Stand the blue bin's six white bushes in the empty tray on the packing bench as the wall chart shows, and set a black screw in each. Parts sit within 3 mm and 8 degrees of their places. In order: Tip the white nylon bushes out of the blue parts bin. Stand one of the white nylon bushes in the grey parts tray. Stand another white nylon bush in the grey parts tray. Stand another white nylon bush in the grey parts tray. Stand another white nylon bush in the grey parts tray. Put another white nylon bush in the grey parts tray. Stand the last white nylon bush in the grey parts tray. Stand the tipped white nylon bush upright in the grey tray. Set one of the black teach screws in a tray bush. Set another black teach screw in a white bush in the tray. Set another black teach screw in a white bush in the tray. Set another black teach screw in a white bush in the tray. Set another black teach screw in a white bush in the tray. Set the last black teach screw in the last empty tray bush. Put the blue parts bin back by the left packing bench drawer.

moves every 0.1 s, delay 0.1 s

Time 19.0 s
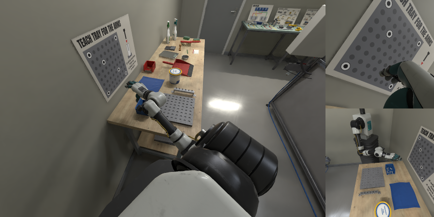C551 R452620377445572543445431547087t515495625i521597626m504599625r488599622l472599605e539630288 E457550

R518508498511494481500t500511500i500489500m500488500r500488500l501489503
R520510498512493478500t500513500i500488500m500488500r500488500l500488502
R523513498514492475500t500513500i500489500m500488500r500488500l499488501
R526514498515491472500t500511500i500489500m500488500r500488500
R528516498516491470500t500510500i500493500m500490500r500490500l500492499
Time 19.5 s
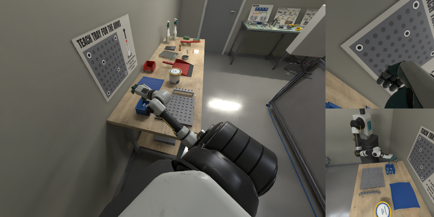C551 R463626377468578553419448527051t515514624i521580626m504580625r488581622l472580610e548627290 E457550

R527515498516491471500t500502500i500494500m500495500r500495500l500497500
R525515498515491472500t500503500i500496500m500497500r500497500l500496500
R521514498513492476500t500500499i500498500m500499500
R517512498511494479500t500509498i500495499m500497499
R513513498509495484500t500502500i500498500m500499500
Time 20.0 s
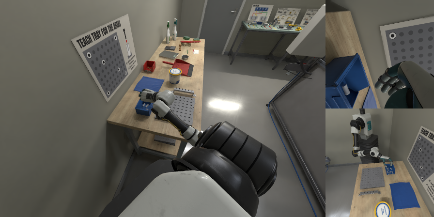C551 R475633377491573568402482507037t515520624i521572626m504572625r488572622l472574610e553626290 E457550

R508514498506497488500t500508499i500495499m500498499
R504511499504498492500t500498501i500502500m500501500
hold
Rm500501501
hold
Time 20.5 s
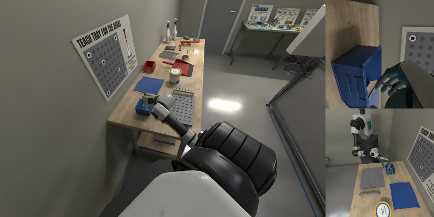C551 R480638377501566575400501500033t515523624i521571625m504571625r488572622l472574609e552628286 E457550

hold
R500508501
R500517502500499500500
R500523501
R499520500
R499515499
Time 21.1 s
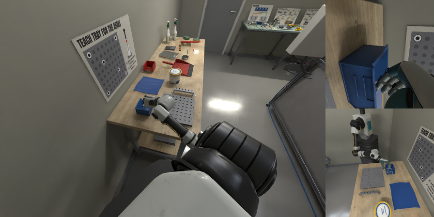C551 R480645378500567575400501500034t515523624i521571625m504572626r488572622l472574609e552628284 E457550

R499509499
R499504499
hold
hold
hold
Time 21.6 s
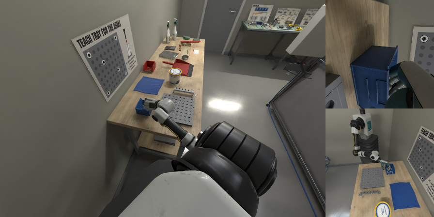C551 R480649378500566575400501500034t515523624i521571625m504572626r488572622l472574609e552629283 E457550

Rt500505500i500496500m500495500r500495500l500495500
hold
Ri500496500m500494500r500495500l500495500
Rt500504500i500496500m500494500r500495500l500495500
Rt500504500i500496500m500494500r500495500l500494500
Ri500496500m500494499r500495500l500494500
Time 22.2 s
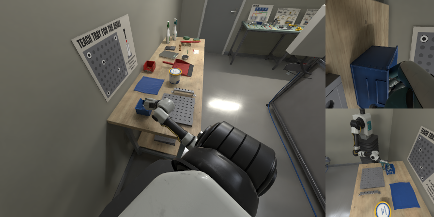C551 R480649378500566575400501500021t515529624i521566625m504564626r488565622l472567610e551629283 E457550

Rt500504500i500496500m500494499r500495500l501494500
Rt500504500i500496500m500495500r500495500l501494500
Rt500504500i500496500m500496500r500494500l500494500
Rt500504500i500496500m500496500r500494500l500494500
Rt500504500i500496500m500495500r500494500l500495500
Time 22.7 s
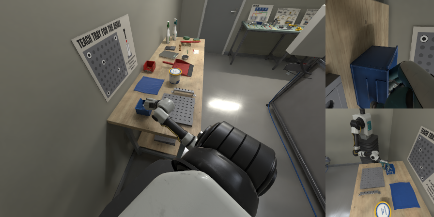C551 R480649378500566575400501500007t515535624i521559625m504555625r488556622l472556610e551629283 E457550

Rt500504500i500496500m500495500r500495500
Rt499504500i500495500
Rt499505500i500495500m500499500
Rt499500500i500495500
Rt501514495i500494497m500496498r500496500l500496500
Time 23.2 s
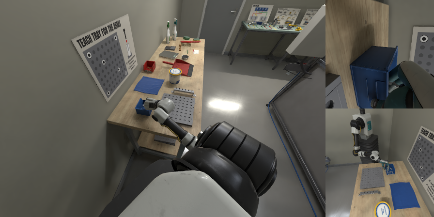C551 R480649378500566575400500500000t515538625i521554626m504552626r488551622l472553610e552629283 E457550

Rt503527487i499487493m501492495
Rt505538479i498482490m501489494
Rt505535480r501494497
Rt504534482
Ri496481491m500488494
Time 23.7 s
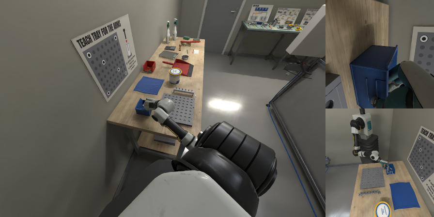C551 R480649378500566575400501500000t517541624i524554625m505551625r487549623l472549610e551629283 E457550

Rm500489494r502494497
hold
R499498500499500501500
R499491500498500501500i500479490
R499485501495501502500
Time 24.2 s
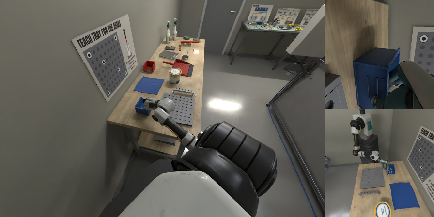C551 R480648378500568574400500500000t517542624i519555625m506551625r488547621l472549610e552629284 E457550

R499481505490502504500
R499484508485504506500
R500487512482505507500
R500491514481505507500
R499493515481505507500
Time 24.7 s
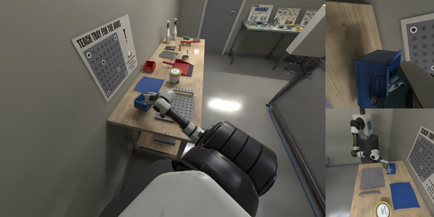C551 R480643382497583556401492507000t517542624i519555625m506551625r489546621l472549610e555622297 E457550

R499494515481505508500
R499495515481505508500t502532482i501478489m499489494r500498499
R500495516481505508500
R500496516481505507500
R500496516481505507500
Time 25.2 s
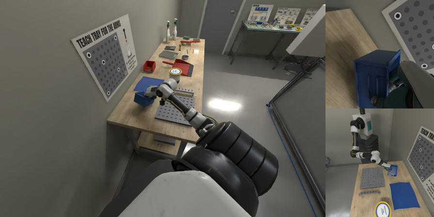C551 R479642388490595530403484518000t517542624i520555625m505551625r488546621l472549610e555616307 E457550

R500497515481505507500
R500497515481505508500
R500497515481505508500
R500497514482505507500
R500497509488503504500
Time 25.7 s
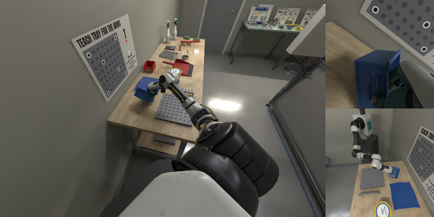C551 R479641395479598497408481533000t517542624i520555625m504550625r488546621l472549610e547608319 E457550

Rt501532483
hold
hold
hold
hold
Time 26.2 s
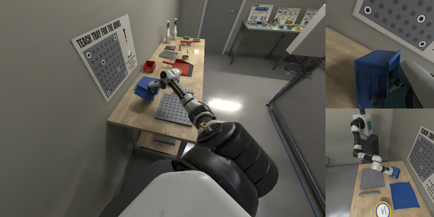C551 R479641396477597493408481534000t517542624i520555625m504550625r488546621l472549610e546607321 E457550

R501498499
hold
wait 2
R501501499497497505500t500531483m500490495
R502504499494493509500
R503506501491491512500
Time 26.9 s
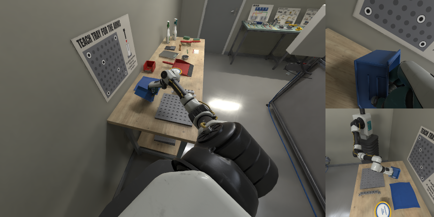C551 R480642396473596488408477532000t516542624i520555625m502550625r488546621l472549610e546605322 E457550

R502506501490491513500
R499504498488494512500
R496502493485497511500
R494501488484499510500
R493501484485500509500
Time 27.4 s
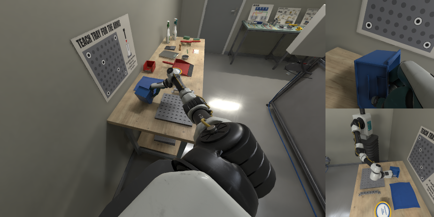C551 R478645394457584466411466530000t516542624i520555625m502550625r488546621l472549610e537599329 E457550

R492501482488501507500
R491501480489500506500t499531483i499477488r500498499
R489501478490500506500
R488501477490500506500
R488502477490500505500i498478489m503491495r500498499
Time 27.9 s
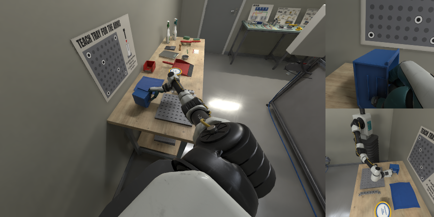C551 R474646386449572452414463536000t516541624i522555625m502550625r487547622l472549610e537601327 E457550

R489501478491500505500
R489500479492500505500
R490501480493500505500
R491500483493500504500
R494500487492501504500
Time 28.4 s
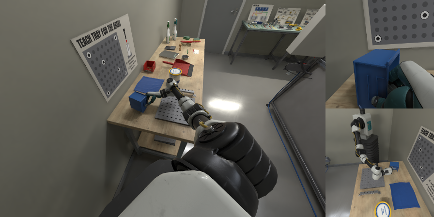C551 R468647375444559442418462542000t516542624i520555625m503550625r487547622l472549610e539607322 E457550

R497497494487504504500
R501495500482508503500
R502493503479510503500t498531483i499477488
R504493503478510503500
R503493502478510503500
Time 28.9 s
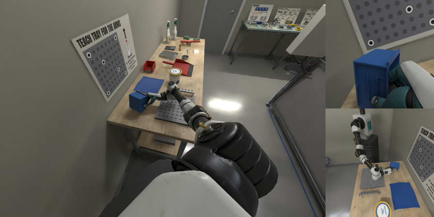C551 R467645375434538436425472561000t516541624i520555625m503550625r487547622l472549610e540608321 E457550

R503492501479510502500
R502494500486507501500
R501496499494503501500
hold
hold
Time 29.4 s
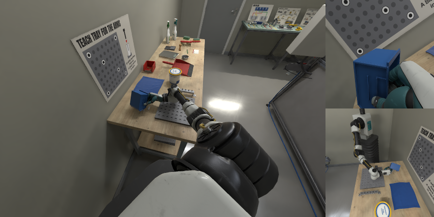C551 R468643376427523436432485572000t516541624i521555625m503550625r487547622l472549610e544609319 E457550

hold
Rt497531483m502490494
hold
hold
hold
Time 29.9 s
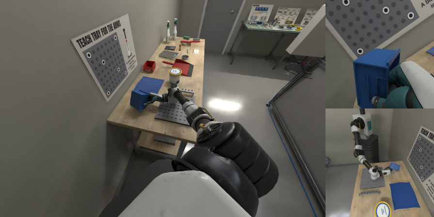C551 R468643376427523436432484572000t516541624i521555625m503550625r487547622l472549610e544609319 E457550

hold
hold
R500488500504500498500
R501479502507499495500
R503476507512498492500
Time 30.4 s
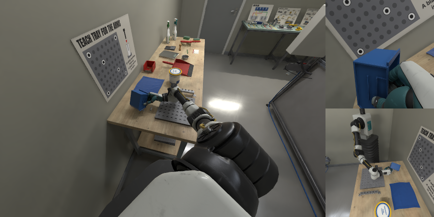C551 R468640377428528437431483571000t516541624i521555625m503550625r487547622l472549610e547609319 E457550

R504481512515498491500
R505486517518497490500
R506490519518497489500t496531483
R506492519518497489500
R506493518518498489500
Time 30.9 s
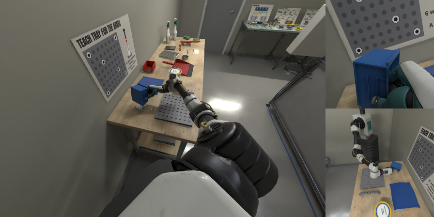C551 R471635384437553444426478563000t515541624i521555625m503550625r487547622l472549610e547605322 E457550

R506492518518497489500
R506493518518497488500
R505493518518497489500
R505494517519497489500
R506494517518497489500
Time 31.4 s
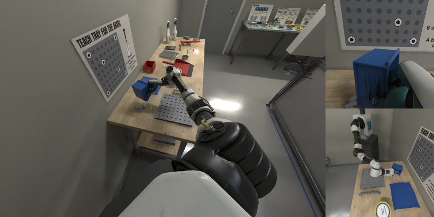C551 R474634395453580463418475551000t515541624i521555625m503550625r487547622l472549610e543601326 E457550

R506494517518498489500
R506496517518498489500
R505497517518498489500
R505497517518497489500t496530484m502489494
R505498516518497489500
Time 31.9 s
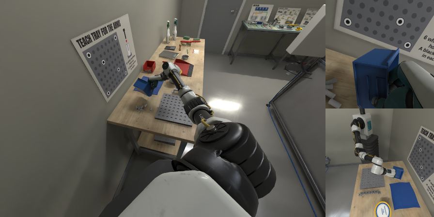C551 R478634405469594486412477541000t515541624i521555625m503550625r487547622l472549610e540600327 E457550

R505499516518497489500
R505500517518497489500
R505501517518497489500t495530484m504488494
R506502517518498488500
R506503516518498489500
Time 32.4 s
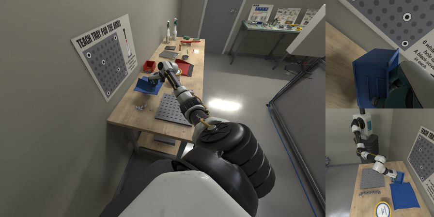C551 R481635415487598513406483531000t515541624i520554625m501550625r487547622l472549610e535600328 E457550

R506503517518497489500
R506504517518497489500
R505503517519497489500
R505504516519498489500
R506504516518498489500m504488492
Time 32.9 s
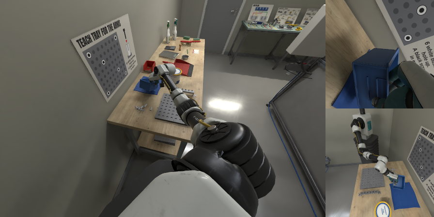C551 R484637425503591542403493523000t515541624i520554625m502550625r487548622l472549610e531603326 E457550

R506505516518497488500
R506506516518497489500
R505508514517497490500
R504511511515498491500
R503512506510499494500
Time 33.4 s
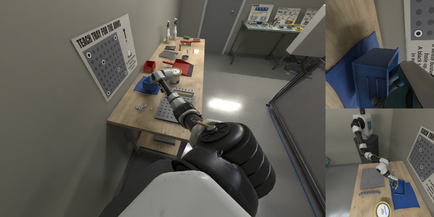C551 R488641435517572568402506518000t515541624i520554625m502550625r487548622l472549610e526606323 E457550

R501513502
R500511499
R500508498
R500504498
R500502498
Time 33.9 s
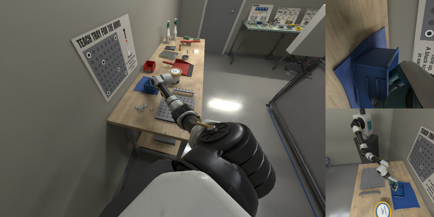C551 R488647436518568571402508518000t515541624i520554625m502550625r487548622l472549610e525607323 E457550

R500500498
hold
hold
Rt496516493i500488495m503493496r501499499
Rt500501500i500500501m500499500r500501500
Rt500498500i500502500m499502500r500502500l500502500
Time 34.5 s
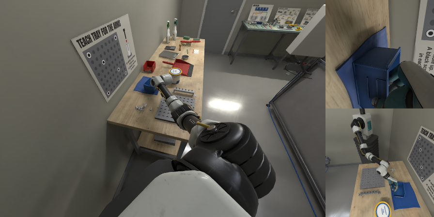C551 R488648436518568571402507518000t515540624i521554625m503550625r487548622l472549610e525607323 E457550

Rt499496500i499504500m498504500r499504500l500505500
Rt499490499i500513500m499512499r499518502l500511500
Rt500478499i500523499m500519499r499521501l499522500
Rt500484500i500515499m502519500r501516500l500518500
Ri500506500r502508498l500510500
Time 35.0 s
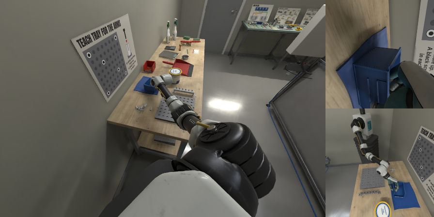C551 R488648436518569571402507518029t515525624i521572625m501566624r486566623l472566610e525607323 E457550

Rm502505501r501506499l501507499
Rm502501500
Rm501500500r500503500
hold
hold
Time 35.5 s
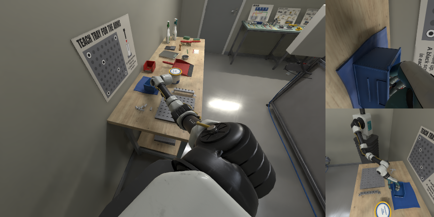C551 R488648436518569571402507518039t515519624i521574626m504574625r487574622l473576609e525607323 E457550

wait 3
R500497498
R500496498
R500493498
R500489498
R500484498
R500480499
R500476499
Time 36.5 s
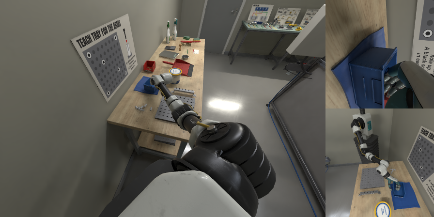C551 R488645436518569571402507518039t515519624i521574626m504574625r487574622l473576609e526607323 E457550

R500474499
R500479498
R500487498
hold
hold
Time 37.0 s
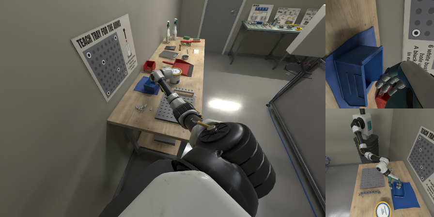C551 R488636436518568571402507518039t515520624i521574626m504574625r487574622l473576609e527606324 E457550

hold
Ri500501500m500499500
Rt500493501i499509501m500491496r500495498l500499500
Rt500482502i497521501m501478480r501481487l503485497
Rt501475500i496526499m502472461r502469468l505470483
Rt501475498i496522497m502481456r502473454l506465462
Rm501493471r502486463l504479457
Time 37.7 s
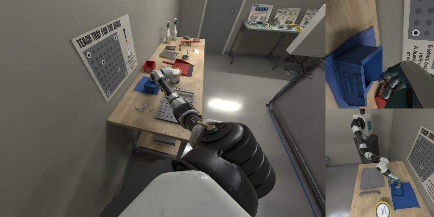C551 R489636436518569571402507518058t515499625i517598626m505547595r489547599l476552599e527606324 E457550

Rm501499490l501493472
Rm500500497
Rr500500498l501500498
Rm500500498r500501496l500501496
Rr500500498l501500498
Rr500500498l500500498
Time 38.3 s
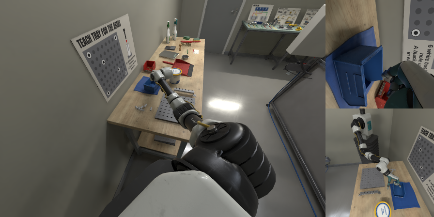C551 R489636436518569571402507518071t515488623i516604625m506544575r490540568l479539561e527606324 E457550

Rr500500499l500500499
hold
R499498496500499500500t499513502i499492501
R495497487498497500500t500516501i499488501
R492496477496494500500t500515499i500489500
R489494468494492501500t500510494
R487494462493490502500t500510486i500493489
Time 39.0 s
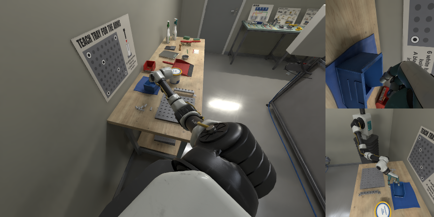C551 R486635430514571569401508513048t515504624i515590626m506544574r490540567l479539559e529607322 E457550

R484493456492488502500t501510484i501488482
R482493453491487502500t501510488i501489484
R482493452491487502500t501512494i501491491
R483493454491487502500t501510498i501490498
R484494457492488502500t500504499i501489500
